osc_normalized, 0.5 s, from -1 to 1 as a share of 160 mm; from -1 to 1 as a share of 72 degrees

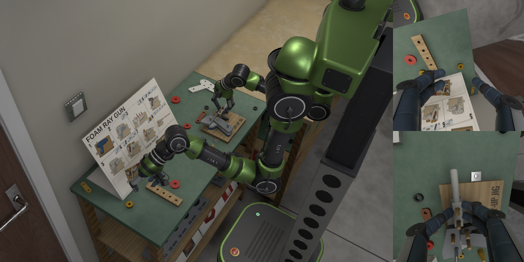R 445 -140 61, -4 -1 -100, -100 -2 4, 13, tips 0 -17 145, 12 13 147, -12 13 147. L 423 458 178, 23 11 -97, 32 93 18, 49, tips 0 34 145, 12 -32 146, -12 -32 147. Base. Camera -116 1025 1281, 35 -59 -73, -84 -54 3

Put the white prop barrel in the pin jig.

[0.001, -0.002, -0.003, 0.000, 0.000, 0.000, 0.69, 0.000, -0.033, 0.002, 0.000, 0.025, 0.002, 0.000, 0.024, 0.002, 0.000, 0.000, 0.000, 0.000, 0.000, 0.000, 0.22, 0.000, 0.000, 0.000, 0.000, 0.000, 0.000, 0.000, 0.000, 0.000, 0.000, 0.000, 0.000]
